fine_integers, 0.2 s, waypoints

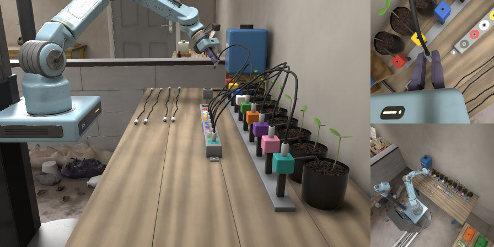R 641 194 196, 52 -38 -76, -58 -81 1, 11. Base. Camera 529 -1087 359, 0 95 -31, 100 0 -1
64088,19358,19611,26292,-8447,9595,1101,0,0,0

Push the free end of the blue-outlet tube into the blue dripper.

64533,15980,19389,26454,-6008,11639,0,1,-1,0
